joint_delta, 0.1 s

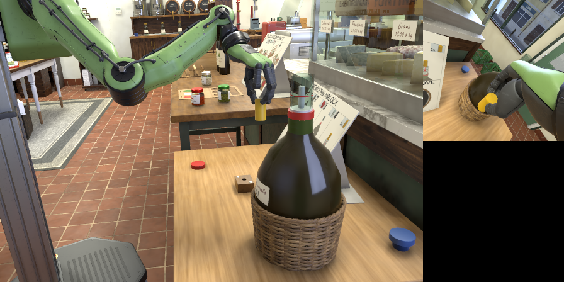R joints 24 46 97 -108 62, 481 -542 312, -4 -16 -99, 21 -97 15, 19, tips 15 29 124, 24 63 126, 7 63 125, -10 42 56. Torso joints 712. Base. Camera -8 -1211 510, 43 83 -35, 88 -48 -5

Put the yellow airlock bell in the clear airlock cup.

R598522424471462485t501514496i498491497m499495498r500500501 B500500500
